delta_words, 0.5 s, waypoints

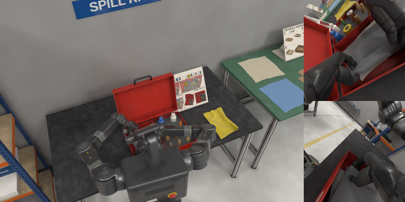R -136 1445 914, -14 99 -5, -91 -15 -38, 19, tips 15 30 124, 24 64 125, 6 64 125, -10 40 66, -22 39 60. L -212 1442 1079, -13 99 -5, -92 -14 -38, 18, tips 15 -30 125, 24 -63 125, 6 -63 125, -10 -40 66, -22 -39 59. Base. Camera 1484, -4 71 70, 100 5 0

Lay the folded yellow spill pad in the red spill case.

R left 9 up 28 near 7 tipnear 2 tipleft 5 open 1t500500500i500499500m500500500r500500499l500500499 L left 2 up 28 near 8 tipnear 1 tipleft 1 close 1t500500500i500499500m500500499r500500500l500500500 B500500500
